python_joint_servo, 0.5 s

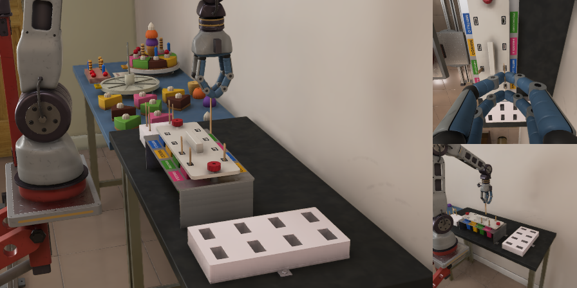R joints 7 2 118 0 60 -7, 677 -51 270, 0 0 -100, 100 0 0, 0, tips 18 -5 146, 18 6 147, -18 4 145, -18 -6 145. Torso joints 413. Camera 223 -1509 698, 28 89 -35, 95 -31 -1
arm.servo_j([0.130, 0.028, 2.055, 0.006, 1.055, -0.128])
arm.gripper.move(0.000)
arm.move_thumb(0.018, -0.005, 0.146)
arm.move_index(0.018, 0.006, 0.147)
arm.move_middle(-0.018, 0.004, 0.145)
arm.move_ring(-0.018, -0.006, 0.145)
torso.move(0.413)

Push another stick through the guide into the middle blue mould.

arm.servo_j([0.189, 0.064, 2.086, -0.003, 0.987, -0.183])
arm.move_thumb(0.018, 0.019, 0.131)
arm.move_index(0.018, -0.030, 0.123)
arm.move_middle(-0.018, -0.027, 0.124)
arm.move_ring(-0.018, 0.025, 0.124)
